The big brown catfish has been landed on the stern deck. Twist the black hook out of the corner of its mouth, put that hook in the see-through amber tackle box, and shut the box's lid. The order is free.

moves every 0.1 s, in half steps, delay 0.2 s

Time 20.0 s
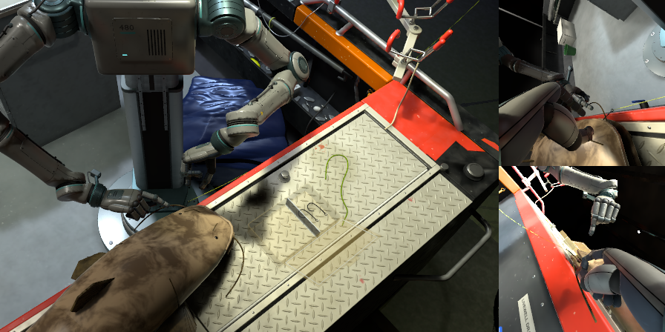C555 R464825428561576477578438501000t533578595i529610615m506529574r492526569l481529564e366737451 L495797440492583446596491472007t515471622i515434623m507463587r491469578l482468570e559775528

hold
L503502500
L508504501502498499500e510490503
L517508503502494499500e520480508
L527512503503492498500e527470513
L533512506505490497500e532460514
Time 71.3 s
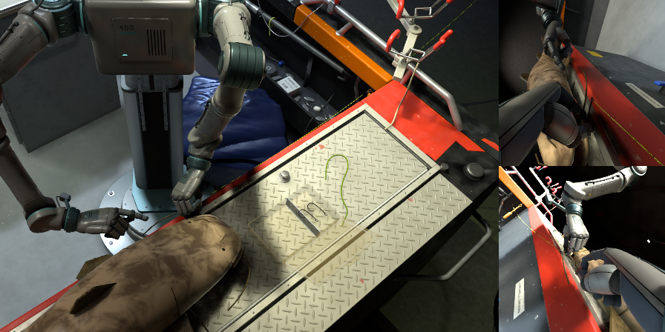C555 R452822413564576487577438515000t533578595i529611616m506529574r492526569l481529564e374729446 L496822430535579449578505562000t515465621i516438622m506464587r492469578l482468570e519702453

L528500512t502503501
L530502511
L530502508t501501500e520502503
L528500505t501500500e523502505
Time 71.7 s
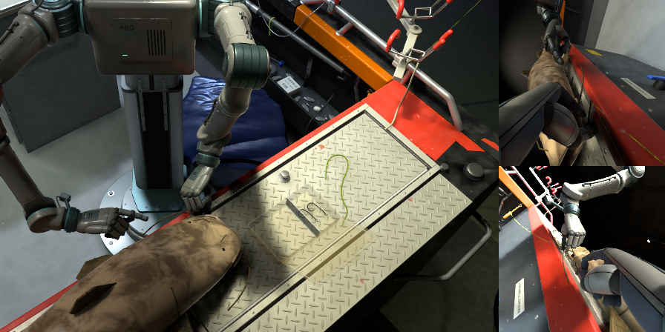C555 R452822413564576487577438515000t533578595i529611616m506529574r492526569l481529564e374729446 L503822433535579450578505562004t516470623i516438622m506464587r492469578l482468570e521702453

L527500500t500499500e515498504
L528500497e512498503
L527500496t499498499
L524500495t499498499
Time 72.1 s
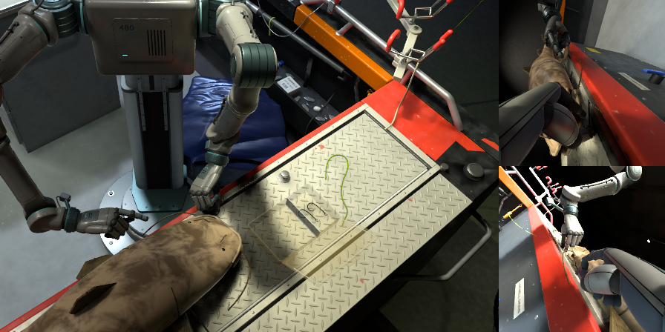C555 R452822413564576487577438515000t533578595i529611616m506529574r492526569l481529564e374729446 L509822433535579450578505562003t517469623i516438622m506464587r492469578l482468570e525701454

L521500495t499498499
L512500496
L504500499
hold
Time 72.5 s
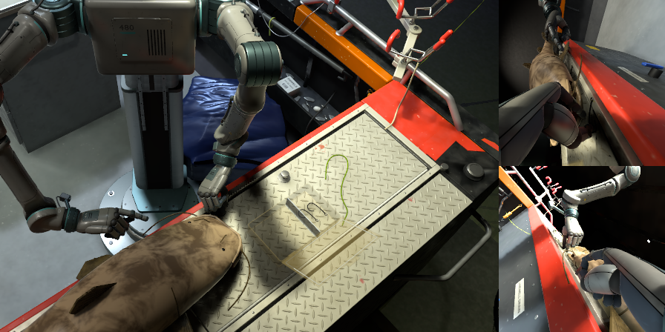C555 R452822413564576487577438515000t533578595i529611616m506529574r492526569l481529564e374729446 L513823433535579450578505562001t516467622i516438622m506464587r492469578l482468570e527701455

hold
hold
hold
hold
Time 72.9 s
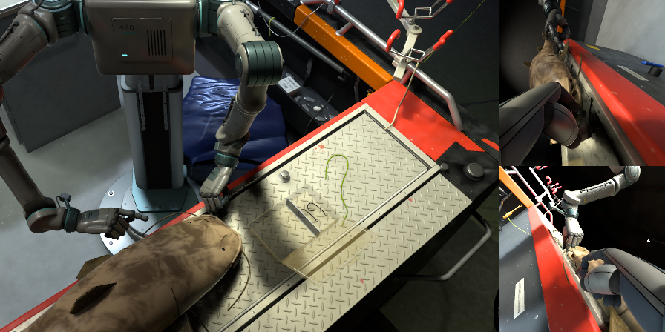C555 R452822413564576487577438515000t533578595i529611616m506529574r492526569l481529564e374729446 L513822433535579450578505562001t516467622i516438622m506464587r492469578l482468570e527701455

hold
hold
hold
hold
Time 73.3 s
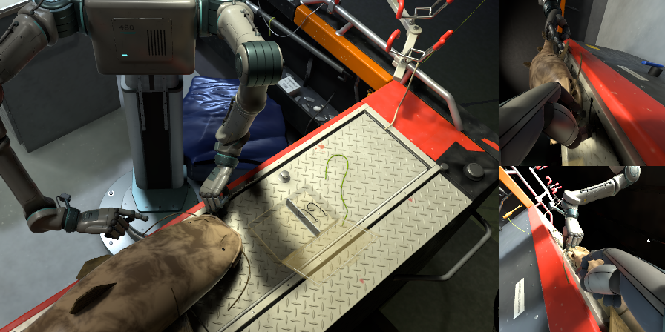C555 R452822413564576487577438515000t533578595i529611616m506529574r492526569l481529564e374729446 L513823433535579450578505562001t516467622i516438622m506464587r492469578l482468570e527701455

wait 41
L499486498507498507500
L499472498517496513500
L497472500523494518500
L494478502525494521500
L492480503528494522500
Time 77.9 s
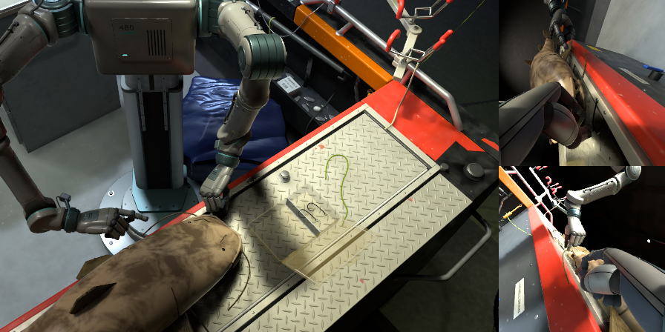C555 R452822413564576487577438515000t533578595i529611616m506529574r492526569l481529564e374729446 L513818433530586459576505565001t515467622i516438622m506464587r492469578l482468570e530693459

L492482503528494522500
L492484503528492522500
L492484503528494522500
L492484503528494522500
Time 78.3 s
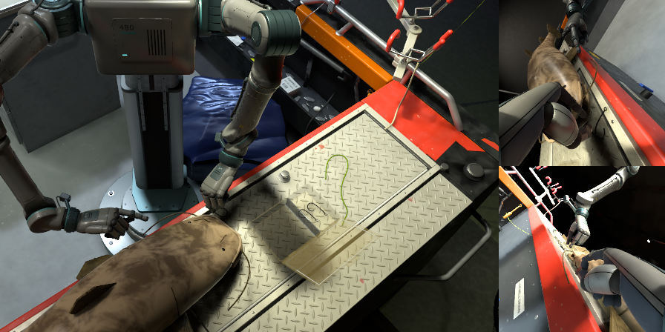C555 R452822413564576487577438515000t533578595i529611616m506529574r492526569l481529564e374729446 L510815434517596477572504569001t515467622i516438622m506464587r492469578l482468570e538685467

L495486503527494520500
L498492501517496513500
hold
hold
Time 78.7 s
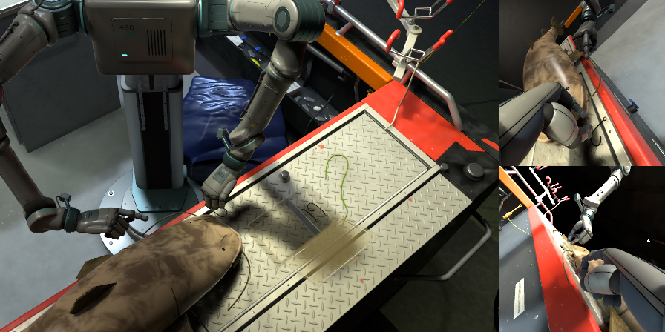C555 R452822413564576487577438515000t533578595i529611616m506529574r492526569l481529564e374729446 L508812435503600496569501573001t515467622i516438622m506464587r492469578l482468570e551686476

hold
hold
hold
hold
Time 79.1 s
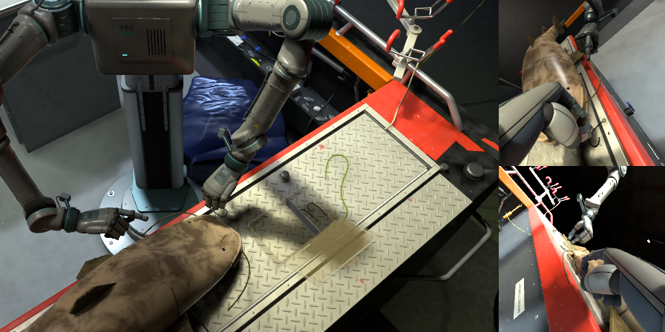C555 R451822413564576487577438515000t533578595i529611616m506529574r492526569l481529564e374729446 L508812435502600497568500573001t515467622i516438622m506464587r492469578l482468570e552686476

Lt499506502i499492501
Lt499520503i499477500
Lt500534502i500466498
Lt500534499i500467495
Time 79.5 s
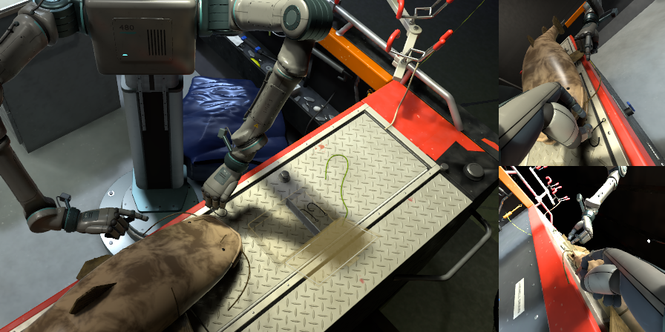C555 R452822413564576487577438515000t533578595i529611616m506529574r492526569l481529564e374729446 L508812435502600497568501573006t515470623i515434623m506464587r492469578l482468570e552686476

Lt501526497i501479495
Lt500514497
hold
Li500499500
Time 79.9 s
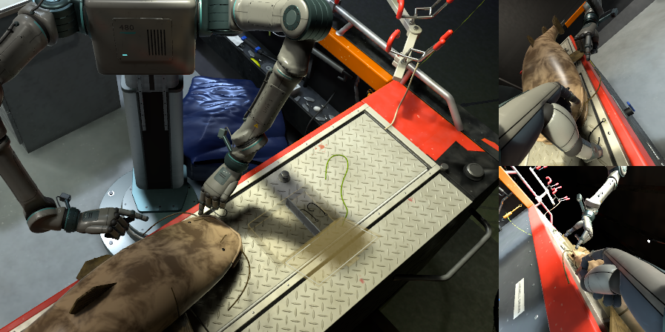C555 R452822413564576487577438515000t533578595i529611616m506529574r492526569l481529564e374729446 L508812435502600497568501573060t515506623i515398619m506464587r492469578l482468570e552686476

hold
Lt500489500i499511500
Lt500487500i499513502
L500504500t500488500i500509503
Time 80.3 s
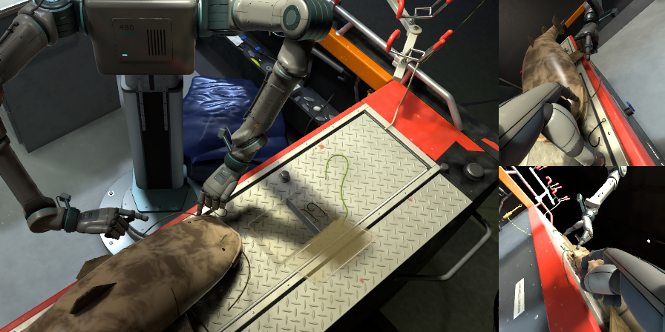C555 R452822413564576487577438515000t533578595i529611616m506529574r492526569l481529564e374729446 L508812435502600497568501573062t515508622i515398619m506464587r492469578l482468570e552686476

L500506500t500491496i500508500
L500506500t500489488i501513488
L498508501t500490486i501513484
L498510501t501490488i502509486
